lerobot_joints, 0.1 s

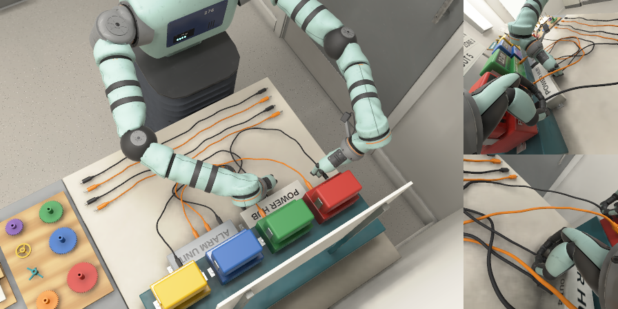R joints 83 35 -71 63 133 -74 -30, 567 -37 13, -9 -4 -99, 4 100 -4, 0, tips 15 32 91, 16 44 92, 6 38 53. L joints 89 36 -58 46 141 -95 -28, 626 103 118, -10 -2 -100, -13 99 -1, 0, tips 14 -32 90, 16 -44 92, 6 -38 52. Torso joints 217. Base. Camera 878 -435 1290, -32 27 -91, 51 86 8
{"right_j1.pos": 82.9, "right_j2.pos": 34.8, "right_j3.pos": -71.3, "right_j4.pos": 63.0, "right_j5.pos": 132.8, "right_j6.pos": -73.8, "right_j7.pos": -29.9, "right_grip.pos": 0, "right_thumb_x.pos": 14.7, "right_thumb_y.pos": 32.1, "right_thumb_z.pos": 90.6, "right_index_x.pos": 15.9, "right_index_y.pos": 43.6, "right_index_z.pos": 92.3, "right_middle_x.pos": 5.8, "right_middle_y.pos": 37.8, "right_middle_z.pos": 53.3, "left_j1.pos": 88.6, "left_j2.pos": 36.3, "left_j3.pos": -57.9, "left_j4.pos": 46.1, "left_j5.pos": 140.7, "left_j6.pos": -94.8, "left_j7.pos": -27.5, "left_grip.pos": 0, "left_thumb_x.pos": 14.5, "left_thumb_y.pos": -32.4, "left_thumb_z.pos": 90.4, "left_index_x.pos": 16.0, "left_index_y.pos": -43.8, "left_index_z.pos": 92.3, "left_middle_x.pos": 5.7, "left_middle_y.pos": -37.5, "left_middle_z.pos": 52.3, "t1.pos": 217.3, "forward.pos": 0.0, "left.pos": 0.0, "turn_left.pos": 0.0}

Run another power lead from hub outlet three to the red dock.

{"right_j1.pos": 83.1, "right_j2.pos": 34.8, "right_j3.pos": -71.1, "right_j4.pos": 62.8, "right_j5.pos": 132.0, "right_j6.pos": -73.1, "right_j7.pos": -30.7, "right_grip.pos": 0, "right_thumb_x.pos": 18.5, "right_thumb_y.pos": 53.2, "right_thumb_z.pos": 75.5, "right_index_x.pos": 21.0, "right_index_y.pos": 23.8, "right_index_z.pos": 74.9, "right_middle_x.pos": 5.8, "right_middle_y.pos": 37.8, "right_middle_z.pos": 54.1, "left_j1.pos": 88.9, "left_j2.pos": 35.8, "left_j3.pos": -57.9, "left_j4.pos": 45.3, "left_j5.pos": 139.8, "left_j6.pos": -94.4, "left_j7.pos": -28.4, "left_grip.pos": 0, "left_thumb_x.pos": 18.5, "left_thumb_y.pos": -53.6, "left_thumb_z.pos": 75.4, "left_index_x.pos": 20.8, "left_index_y.pos": -23.7, "left_index_z.pos": 74.2, "left_middle_x.pos": 5.7, "left_middle_y.pos": -37.5, "left_middle_z.pos": 52.2, "t1.pos": 217.4, "forward.pos": 0.2, "left.pos": 0.2, "turn_left.pos": 0.0}
